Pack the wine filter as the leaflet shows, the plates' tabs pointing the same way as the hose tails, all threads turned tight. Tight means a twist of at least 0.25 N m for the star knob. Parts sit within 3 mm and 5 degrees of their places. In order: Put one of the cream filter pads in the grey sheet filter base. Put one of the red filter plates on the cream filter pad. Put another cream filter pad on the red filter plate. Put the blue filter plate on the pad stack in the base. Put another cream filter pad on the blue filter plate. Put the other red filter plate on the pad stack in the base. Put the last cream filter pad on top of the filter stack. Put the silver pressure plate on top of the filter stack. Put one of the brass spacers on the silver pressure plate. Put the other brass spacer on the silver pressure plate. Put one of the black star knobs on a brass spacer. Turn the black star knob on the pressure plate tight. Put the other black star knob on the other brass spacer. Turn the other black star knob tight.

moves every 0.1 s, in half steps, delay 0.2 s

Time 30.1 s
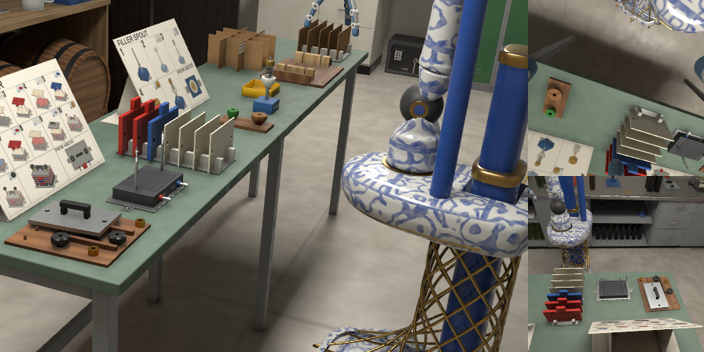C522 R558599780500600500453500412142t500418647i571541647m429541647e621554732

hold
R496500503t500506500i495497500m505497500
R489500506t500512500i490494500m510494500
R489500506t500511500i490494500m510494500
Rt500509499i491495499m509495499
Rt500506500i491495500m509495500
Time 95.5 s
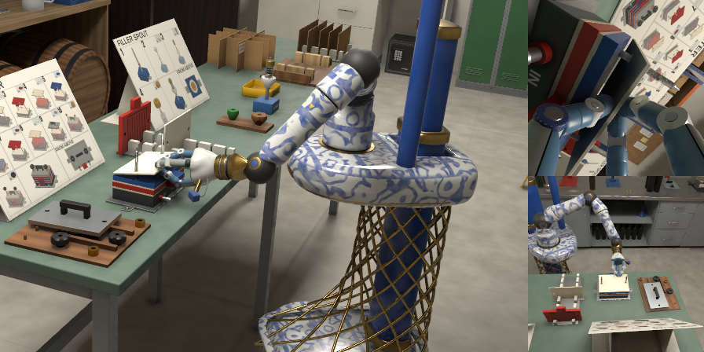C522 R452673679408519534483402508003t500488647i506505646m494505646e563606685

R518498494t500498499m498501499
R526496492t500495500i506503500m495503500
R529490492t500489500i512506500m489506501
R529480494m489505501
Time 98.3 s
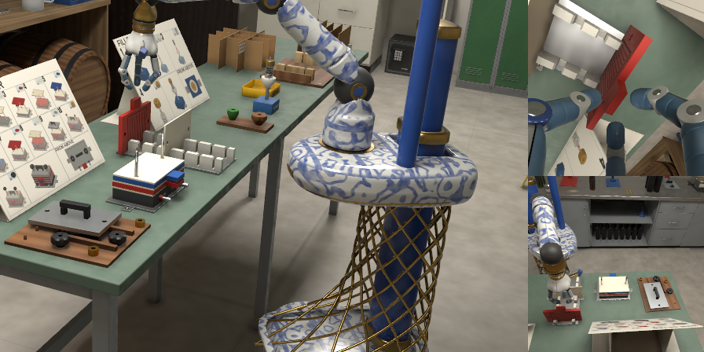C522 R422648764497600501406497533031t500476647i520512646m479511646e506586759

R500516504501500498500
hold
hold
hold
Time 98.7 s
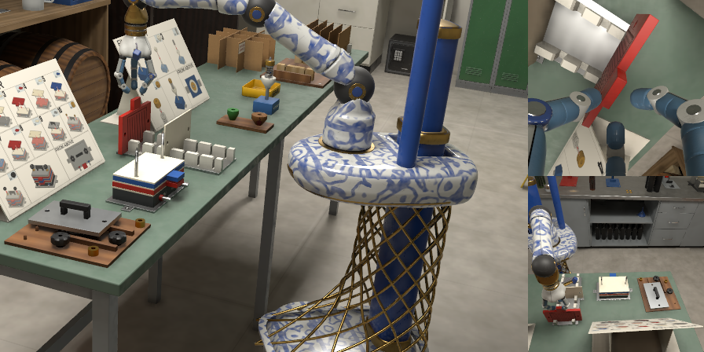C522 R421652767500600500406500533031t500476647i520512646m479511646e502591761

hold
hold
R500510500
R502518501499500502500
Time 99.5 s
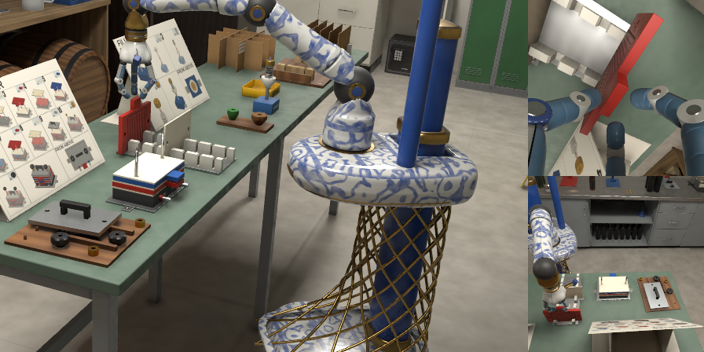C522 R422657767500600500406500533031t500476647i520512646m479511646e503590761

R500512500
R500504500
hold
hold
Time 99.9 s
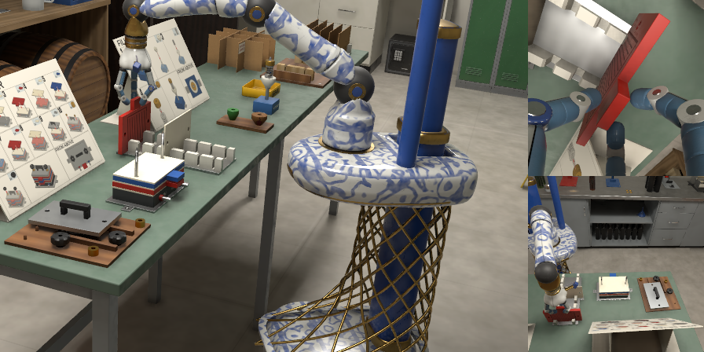C522 R421660767500600500406500533031t500476647i520512646m479511646e502590760

hold
Rt500503500i498499500m502499500
Rt500505500i496498500m504498500
Rt500505500
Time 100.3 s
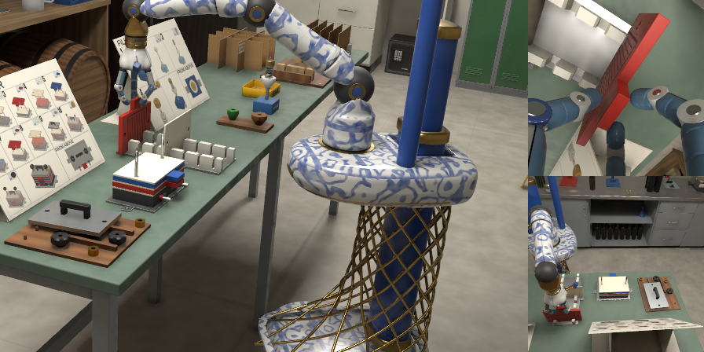C522 R421660767499600500406500533030t500477647i520512646m480511646e503590760

Rt500505500i496497500m504498500
Rt500505500i496497500m504498500
Rt500505500i496497500m504498500
Rt500500499i496497500m502499500
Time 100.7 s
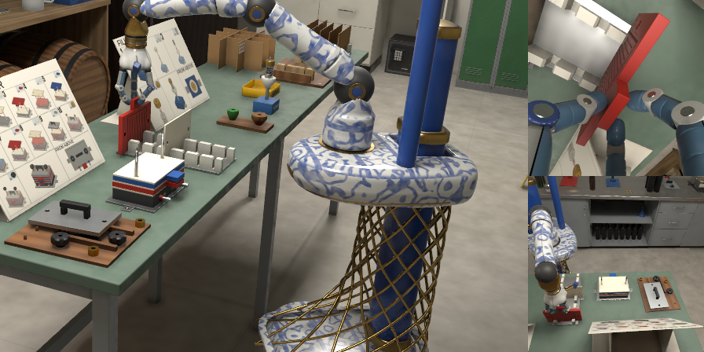C522 R421660767499600500406500533019t500483647i515509647m484509647e503590760

Ri495497500m499500500
Rt500500499i494496499
Ri494496499
Rt500501500i494496499
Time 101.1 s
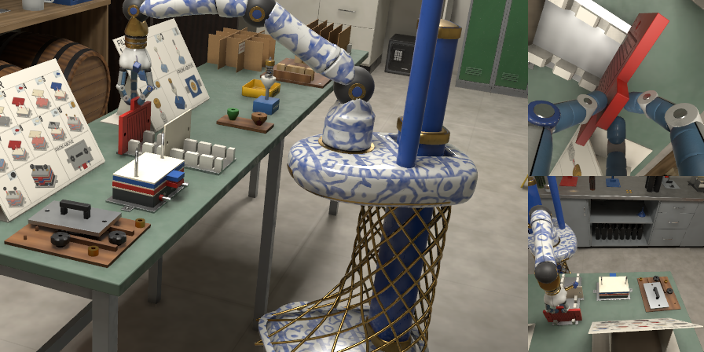C522 R421660767499600500406500533017t500482647i512508648m485509647e503590760

Rt500507497i492494495m508495496
Rt500519490i479486484m523487486
Rt500529482i470480471m532481474
R500496500t500531480i472479471m527482476
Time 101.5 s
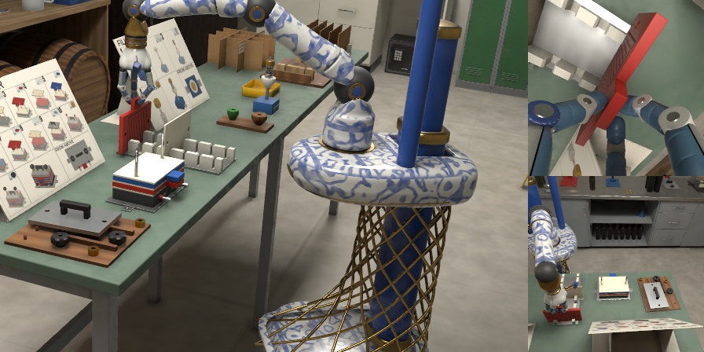C522 R421660767499600500406500533007t500483646i504506645m491506644e503590760

R500486500t500531480i473479472m527482475
R500472500
R500456500i473478472
R501440498
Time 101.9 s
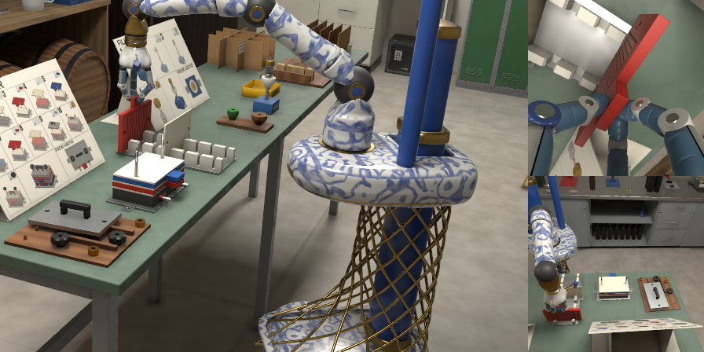C522 R421657767499600500406500533005t500484646i504506644m494506643e503590761

R505424491501500503500
R510416480504500509500t500530480i471479470
R520440460506500520500
R531472442511500528500t500529481
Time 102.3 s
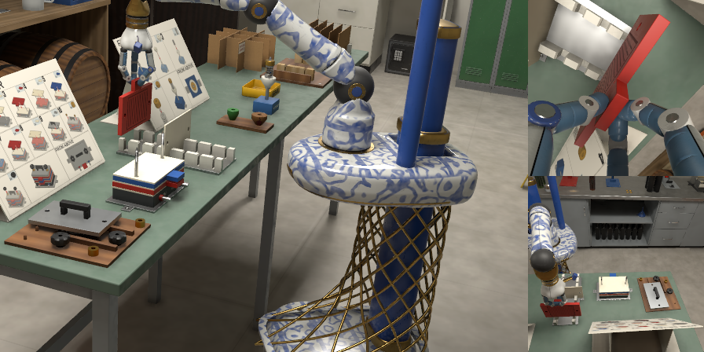C522 R422641765496600501406496533005t500484646i504506644m494506643e506586760

R539490432513500532500
R537498431514500534500
R536502433513500536500
R537502431512500533500
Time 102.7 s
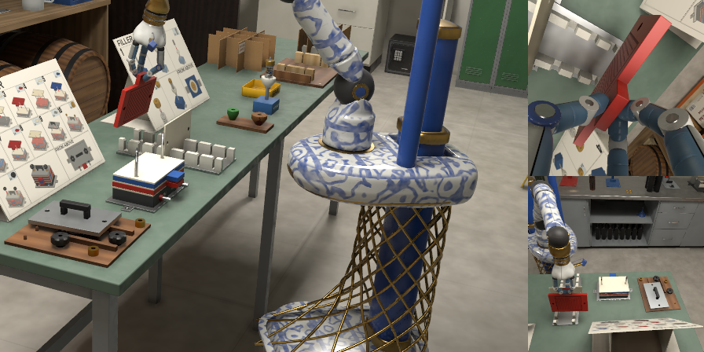C522 R429638751472596510410470532005t500484646i503506644m494506643e527568750

R537502431512500533500
R536504430512498533500
R537506431512498533500
R537508431512500533500
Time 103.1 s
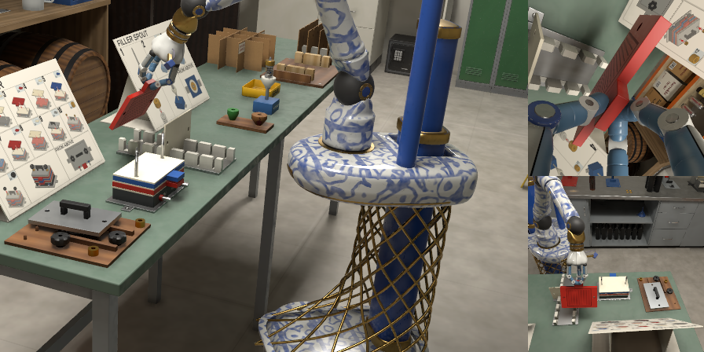C522 R436639736448584519421445528005t500484646i503506644m494506643e543561744

R536510430512500533500
R534512432512500533500
R534514432512500533500
R534514432514502534500
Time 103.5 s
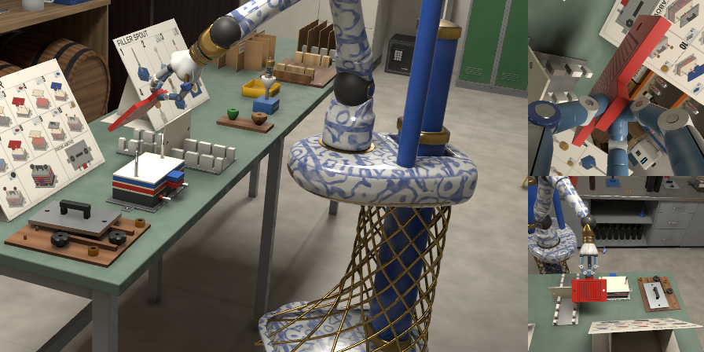C522 R444641722429566525438425522005t500484646i503506644m494506643e553561735

R533516434514502534500
R532516433513500536500
R531516434513500536500
R533518434513500536500
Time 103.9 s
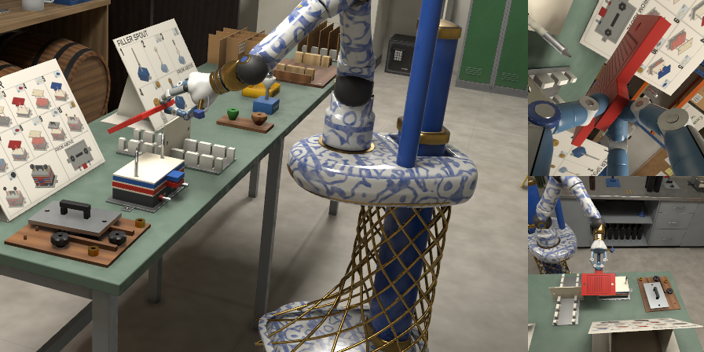C522 R451644707415542531460409514005t500485646i503506644m494506643e560567718

R533518434513500536500
R531518434514500534500
R528520439512500533500i471479469
R525522447510500530500
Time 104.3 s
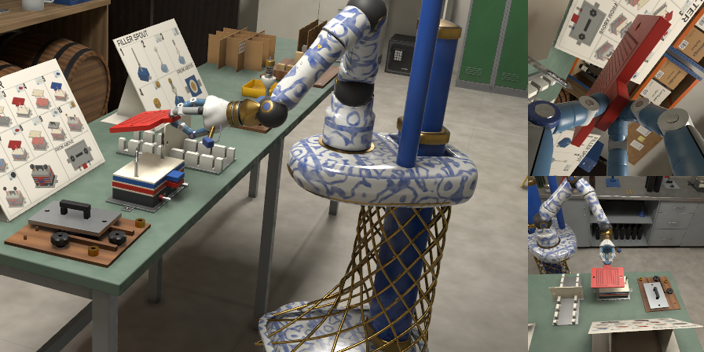C522 R458648692407516534485401504005t500485646i503506644m494506643e567581700

R516524465507500519500
R506524487504500509500
R501516498
hold
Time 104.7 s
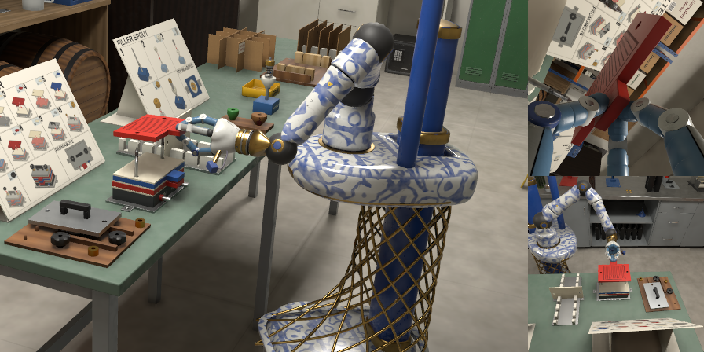C522 R462653684406500535500400499005t500485645i503506644m493506643e570594691

hold
hold
R500500500501500498500
R499504502502498497500e505504499
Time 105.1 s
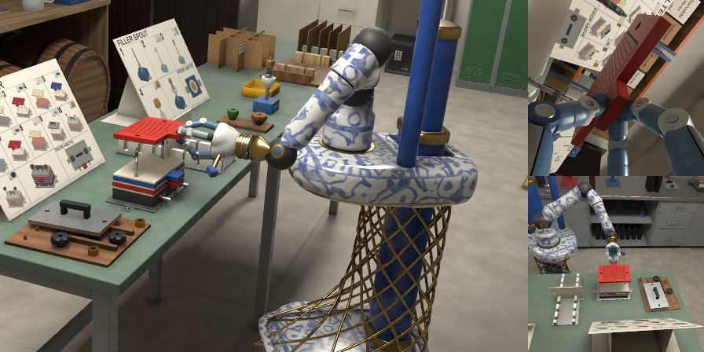C522 R462654684406500534500400499005t500485645i503506644m493506643e570595690

R497508501504498498500
R497510501504498498500
R499514502
R500516500501498498500
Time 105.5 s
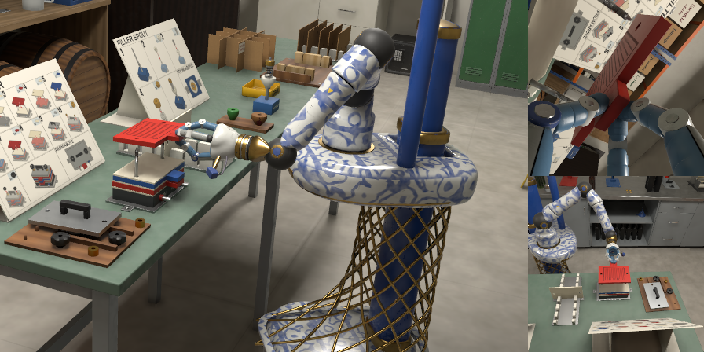C522 R462655684406501533498400497005t500485645i503506644m493506643e570595690

R500520500
R500524500
R500524500
R499520502
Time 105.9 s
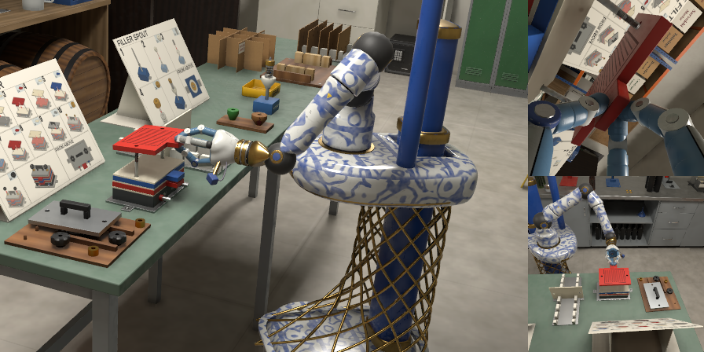C522 R462660684405502532496400497005t500485645i503506644m493506643e570598688

R499510502t500528482
hold
R500500500i471479470
hold
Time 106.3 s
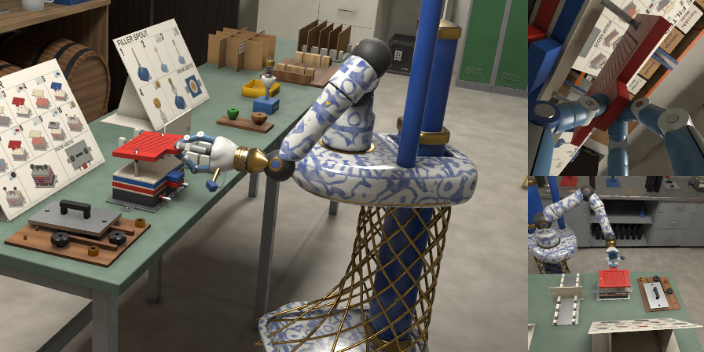C522 R462663684405502532497400497005t500485646i503506644m493506643e569601687

hold
R502502501499500502500
R502508501
R500518500
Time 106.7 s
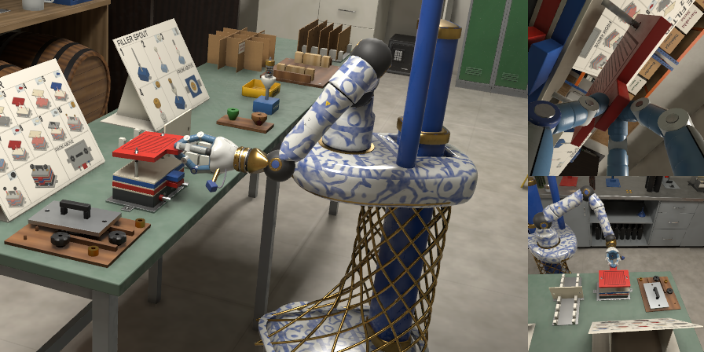C522 R462663684405502532497400497005t500485646i503506644m493506643e569601687

R498524499498500499500
R500526500498500496500
R502524501498500496500
R500520500498500496500
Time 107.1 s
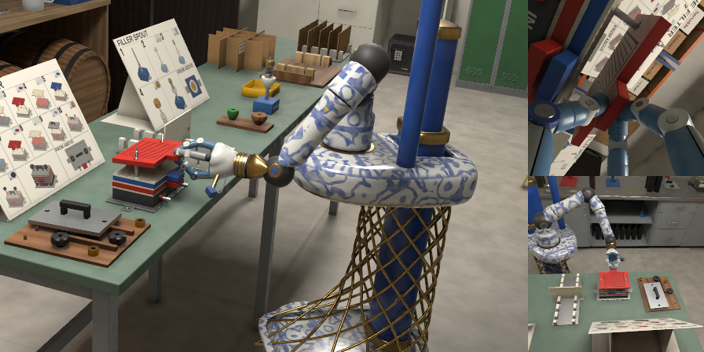C522 R462669684405504532495400498005t500485646i503506644m493506643e568604686

R500516500499500497500
hold
R500502500501500498500
hold
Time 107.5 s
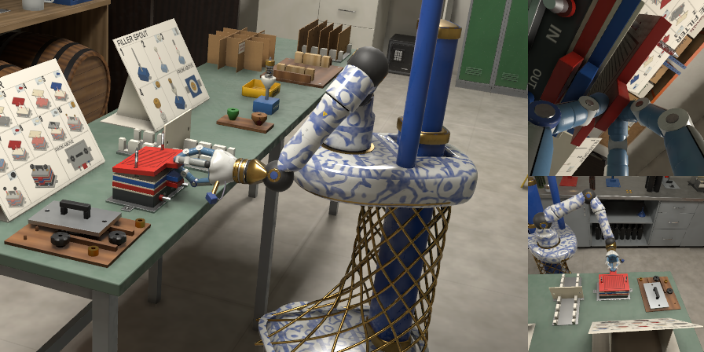C522 R462672684406506532493400499005t500485646i503506644m493506643e567605685

hold
Rt500522488i477483479m521486483
R502498501t500508496i491494494m508495495
R505498499t500499500i501500500m499500500
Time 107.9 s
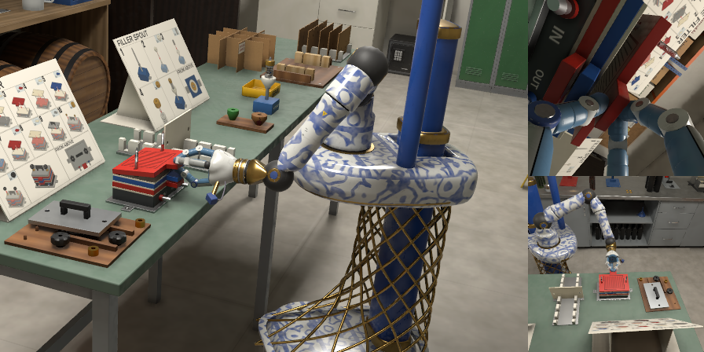C522 R462672683406507533492400499005t500484646i503506644m493506643e567605685

R508498498t500499500i501500500m499500500
R518498494t500499500i501501500m499501500
R527498491t500499499i501501499m499501499
R530492490t500499499i501501499
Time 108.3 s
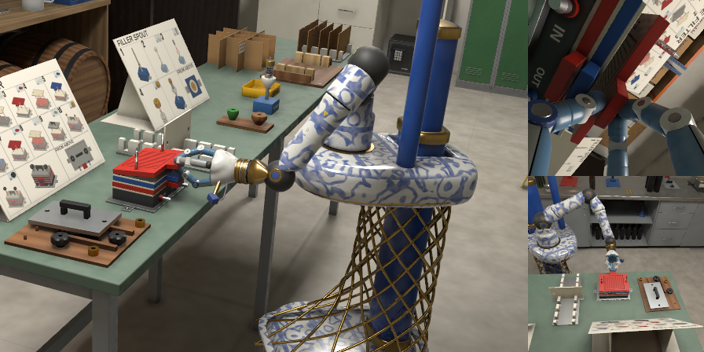C522 R464672683406507533492400499010t500481647i506508645m491507644e569605685

R528482496
R524460507i507502501m496501502
R517440518498502496500t500501501i509502502m494502503
R507432535494502487500t500500501i509502502m494502503
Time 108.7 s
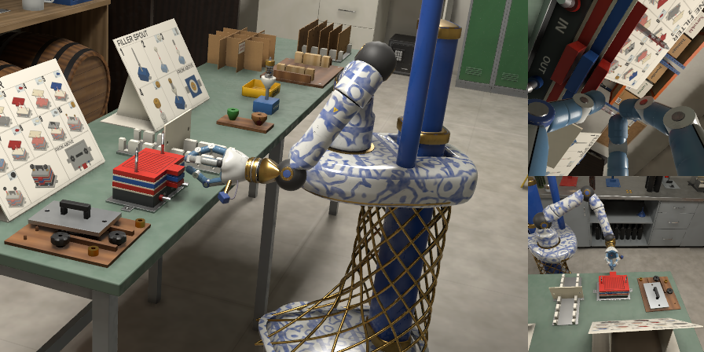C522 R470667682406507532492400498013t500480646i508509645m490508643e573599688

R494436548492502479500m496501502
R483452555489502472500i503500500m497501501
R474468554487502468500
R473476552488502467500i501500500
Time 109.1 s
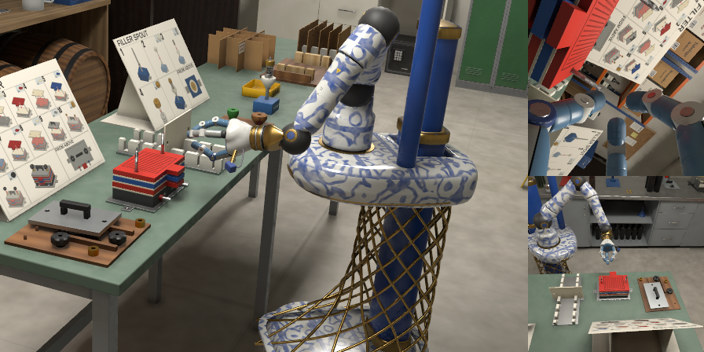C522 R469655692408523532477403505022t500480647i516510646m484510646e571579702

R471476551486500466500
R470478552486500466500
R470478552488502467500
R471480551488502467500
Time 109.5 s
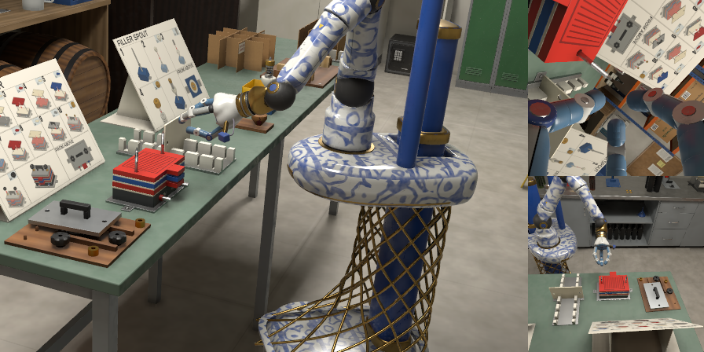C522 R463650703418549529453413514024t500480647i517510646m483510646e563565721

R473482552486502466500
R476486555486500466500
R478492555488500467500
R481498554488500467500
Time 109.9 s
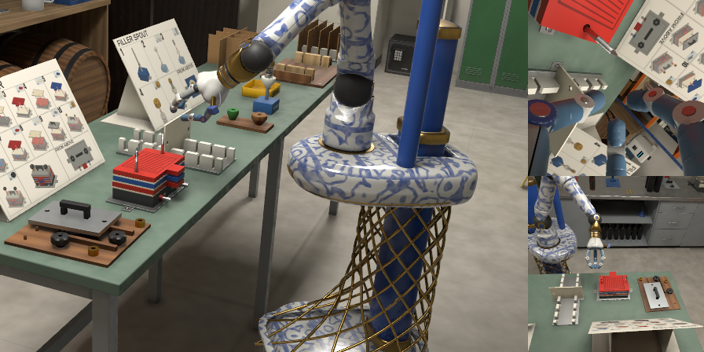C522 R457647715434571523433430522024t500480647i517510646m483510646e557559736

R484504553489500465500
R484510556489502465500
R487514555486502466500
R487514555486500466500
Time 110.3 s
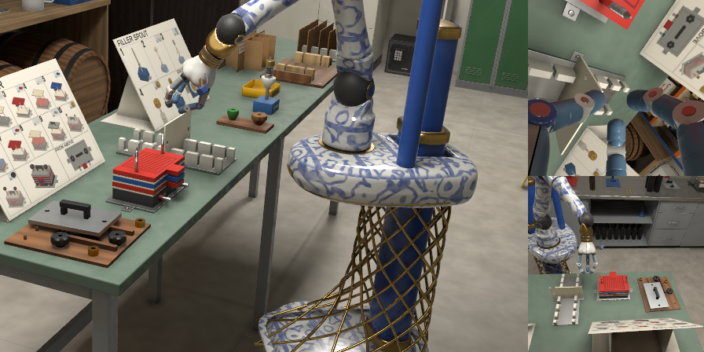C522 R454648727455588517417452528024t500480647i517510646m483510646e551559743

R489514557488500467500
R488516554488500467500
R488516554486500466500
R489520552488502467500
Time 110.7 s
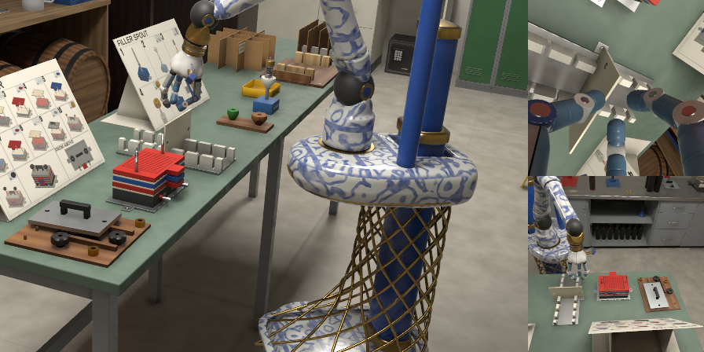C522 R452652739479597507408478532024t500480647i517510646m483510646e540562747

R491524546491502473500
R495528527493500484500
R497526512497500493500
R501516503
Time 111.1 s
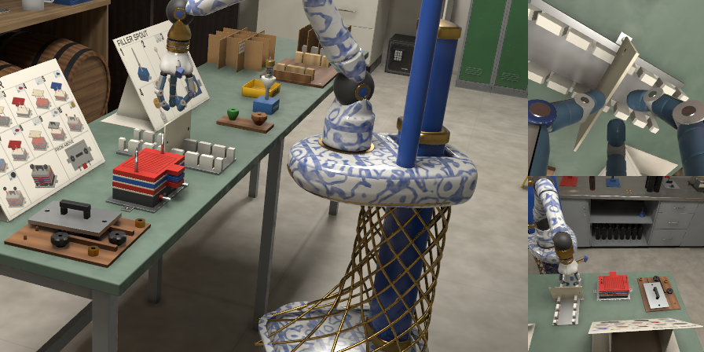C522 R450657748499600499406499533024t500480647i517510646m483510646e528568749

hold
R500500500
hold
hold
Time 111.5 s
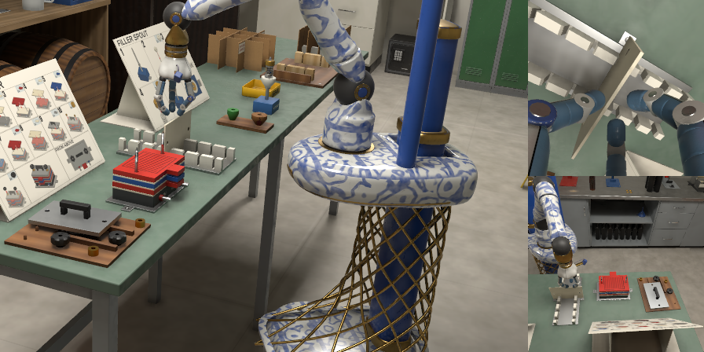C522 R450659748499600499406500533024t500480647i517510646m483510646e527568749

hold
R500508500
R500520500
R500528500
